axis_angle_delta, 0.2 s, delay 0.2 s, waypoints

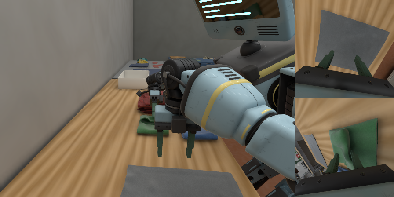R 481 -155 55, -1 65 -76, -1 -76 -65, 36. L 430 310 152, 1 -1 -100, -100 0 -1, 65. Base. Camera 493 765 441, 2 -95 -30, -100 -3 2

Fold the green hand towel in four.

right position: 0.0 -0.3 1.3; rotation: -0.77 -0.63 -0.01 0.5
left position: 0.0 -0.1 0.0; rotation: 0.51 0.86 0.04 0.5
base: -0.1 0.0 0.0
